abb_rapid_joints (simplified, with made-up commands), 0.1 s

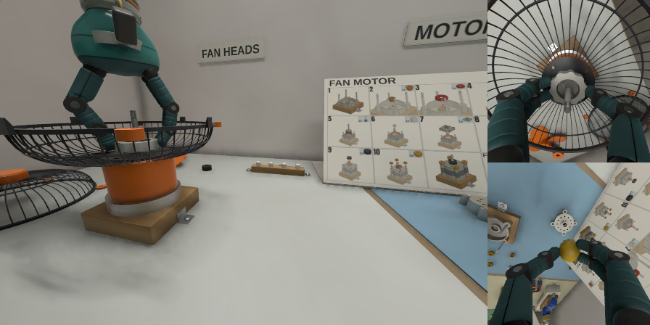R joints 89 90 -38 118 91 -98 19, 486 -319 209, 31 -5 -95, 81 53 24, 23, tips 0 -21 145, 12 19 146, -12 20 146. L joints 81 80 -36 130 -79 103 -148, 384 244 131, 0 0 -100, -78 62 0, 48, tips 0 33 145, 12 -32 146, -12 -32 146. Torso joints 407. Base. Head 15 16. Camera 189 24 162, 93 25 -27, 26 -97 0
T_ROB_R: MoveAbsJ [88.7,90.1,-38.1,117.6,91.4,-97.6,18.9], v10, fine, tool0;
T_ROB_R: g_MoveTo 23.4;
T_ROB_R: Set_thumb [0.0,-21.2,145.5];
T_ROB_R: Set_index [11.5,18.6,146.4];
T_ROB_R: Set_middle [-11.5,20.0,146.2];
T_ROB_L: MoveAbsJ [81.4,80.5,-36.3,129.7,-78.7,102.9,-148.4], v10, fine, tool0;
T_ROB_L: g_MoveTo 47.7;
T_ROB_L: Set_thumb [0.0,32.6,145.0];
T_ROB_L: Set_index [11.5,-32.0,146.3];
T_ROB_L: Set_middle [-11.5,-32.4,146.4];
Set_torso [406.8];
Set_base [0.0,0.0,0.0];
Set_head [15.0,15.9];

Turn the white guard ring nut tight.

T_ROB_R: MoveAbsJ [88.7,90.2,-38.0,117.6,91.4,-97.6,18.9], v10, fine, tool0;
T_ROB_R: g_MoveTo 8.4;
T_ROB_R: Set_thumb [0.0,-5.6,140.1];
T_ROB_R: Set_index [11.5,8.7,142.8];
T_ROB_R: Set_middle [-11.5,5.1,141.1];
T_ROB_L: MoveAbsJ [80.5,79.8,-35.1,129.4,-78.5,103.8,-163.7], v50, fine, tool0;
T_ROB_L: g_MoveTo 32.7;
T_ROB_L: Set_thumb [0.0,16.3,140.8];
T_ROB_L: Set_index [11.5,-19.4,143.9];
T_ROB_L: Set_middle [-11.5,-19.7,143.9];
Set_base [0.0,-0.1,0.0];
